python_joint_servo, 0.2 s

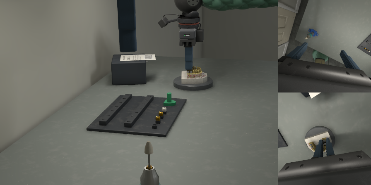R joints -16 85 16 103 86 -90 -156, 600 -719 60, 0 1 -100, -21 -98 -1, 11. L joints 108 33 -90 97 -74 97 -115, 773 72 319, 0 0 -100, 0 -100 0, 110. Torso joints 606. Base. Camera 762 699 437, 0 -95 -31, -100 1 -4
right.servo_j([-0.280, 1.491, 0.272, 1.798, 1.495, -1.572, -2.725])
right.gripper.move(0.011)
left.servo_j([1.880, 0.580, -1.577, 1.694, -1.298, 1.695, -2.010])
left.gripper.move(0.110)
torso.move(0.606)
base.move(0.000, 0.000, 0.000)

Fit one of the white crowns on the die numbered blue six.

right.servo_j([-0.281, 1.492, 0.270, 1.797, 1.495, -1.570, -2.724])
right.gripper.move(0.026)
